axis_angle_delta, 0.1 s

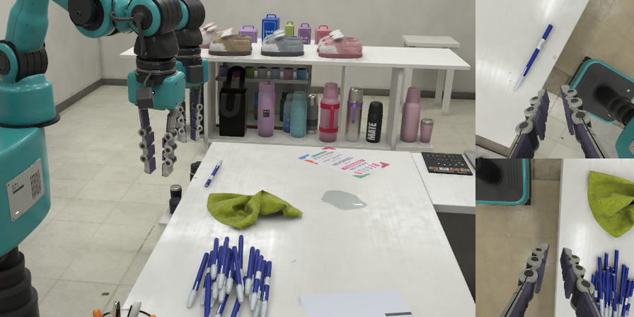R 543 -337 1045, -3 7 -100, 98 -18 -5, 20. L 533 -53 1009, 2 -6 -100, -76 -65 2, 20. Camera 801 -1243 1402, -12 93 -35, 99 13 1

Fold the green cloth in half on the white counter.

right position: 4.2 0.7 -1.5; rotation: 0.05 -0.03 1.00 24.3; gripper: 2.0
left position: 2.7 -4.5 -0.1; rotation: -0.10 -0.09 -0.99 14.9
